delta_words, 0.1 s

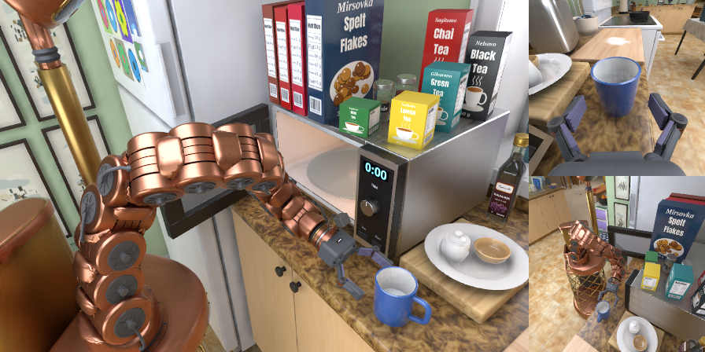R 183 595 523, 65 27 -71, -74 0 -68, 96. Camera 657, -5 52 86, 100 9 0

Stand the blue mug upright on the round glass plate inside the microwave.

R right 15 down 8 near 18 tipnear 3 tipright 2
